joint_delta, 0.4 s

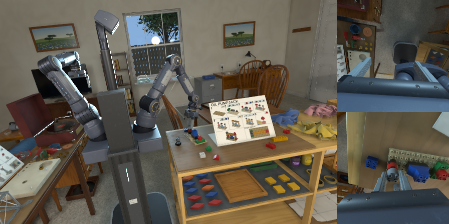R joints 53 25 -25 113 5 39 -11, 137 -491 78, -10 24 -97, -92 -39 0, 30. L joints -1 -2 9 88 -19 98 8, 352 271 463, 0 0 -100, 0 -100 0, 110. Torso joints 577. Base. Camera -1106 -119 661, 93 -16 -33, -21 -97 -11

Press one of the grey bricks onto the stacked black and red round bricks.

R511522508496510483491470 L500500500499500501501500 B500500500
